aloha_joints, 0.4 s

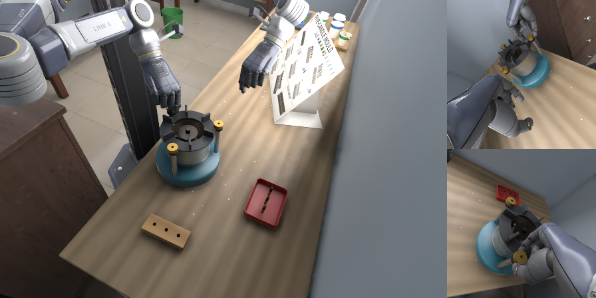R joints 15 85 -97 128 47 -99 108, 341 -13 169, 0 1 -100, 100 7 0, 10, tips 14 29 124, 15 65 125, 7 45 63, -10 43 56, -22 41 51. L joints 80 90 -92 108 118 -64 -53, 385 235 191, 0 0 -100, -26 97 0, 21, tips 15 -22 125, 15 -72 125, 7 -43 74, -10 -40 66, -21 -39 60. Torso joints 589. Base. Camera 847 -221 649, -48 41 -77, 55 83 10
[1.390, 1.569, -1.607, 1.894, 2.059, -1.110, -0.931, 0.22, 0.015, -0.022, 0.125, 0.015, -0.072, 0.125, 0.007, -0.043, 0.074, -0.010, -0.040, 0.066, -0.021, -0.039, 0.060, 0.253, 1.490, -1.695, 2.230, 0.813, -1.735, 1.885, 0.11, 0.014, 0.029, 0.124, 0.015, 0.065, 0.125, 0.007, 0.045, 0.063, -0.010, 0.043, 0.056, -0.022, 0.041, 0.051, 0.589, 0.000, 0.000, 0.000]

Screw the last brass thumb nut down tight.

[1.390, 1.568, -1.607, 1.893, 2.060, -1.111, -0.931, 0.22, 0.016, -0.021, 0.125, 0.015, -0.072, 0.125, 0.006, -0.044, 0.074, -0.010, -0.040, 0.066, -0.021, -0.039, 0.060, 0.215, 1.505, -1.689, 2.206, 0.853, -1.775, 1.951, 0.00, 0.017, 0.050, 0.117, 0.018, 0.045, 0.118, 0.007, 0.044, 0.063, -0.010, 0.043, 0.056, -0.022, 0.041, 0.051, 0.589, 0.000, 0.000, 0.000]
